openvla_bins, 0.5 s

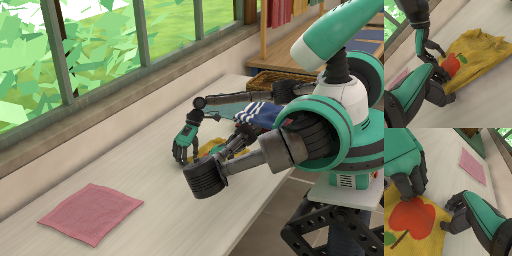R -6 123 1673, 12 86 50, -64 45 -62, 38, tips 15 20 125, 21 73 125, 4 73 125, -13 73 122, -28 75 109. L 109 152 1597, 1 86 50, 78 31 -55, 37, tips 15 -21 124, 21 -73 125, 4 -73 126, -12 -73 122, -28 -76 110. Base. Camera 880, -7 -89 -45

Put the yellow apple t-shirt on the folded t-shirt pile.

131 126 131 128 128 128 75 129 135 127 128 124 128 128 126 128 128 123 128 128 122 128 125 127 130 128 128 128 73 128 124 127 128 131 128 128 131 127 128 133 128 128 134 128 128 128 128
